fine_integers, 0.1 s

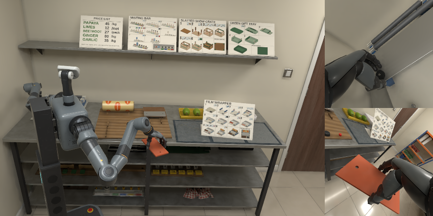R 486 -303 201, -1 0 -100, 100 -1 -1, 84, tips 17 -4 124, 28 97 125, 6 97 125, -17 97 121. L -48 872 96, -1 -1 -100, -46 -89 1, 38, tips 17 -19 124, 26 -74 124, 6 -74 125, -13 -40 67. Base. Camera -223 -1484 1131, 48 76 -43, 86 -51 6
48599,-30299,20110,-22363,-22032,88,8420,1664,-369,12404,2814,9674,12502,560,9729,12496,-1712,9741,12135,-4808,87203,9625,30397,-7446,-75,3836,1674,-1904,12357,2599,-7381,12426,560,-7399,12462,-1311,-4031,6679,0,0,0

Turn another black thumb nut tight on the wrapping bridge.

48588,-30304,20156,-22362,-22031,82,6957,1818,2992,12475,3013,7755,12678,360,8661,12486,-2012,9143,12238,-4869,87230,9633,31222,-2147,-52,3848,1684,-1860,12357,2633,-7385,12424,560,-7417,12468,-1319,-4014,6603,-6,0,3
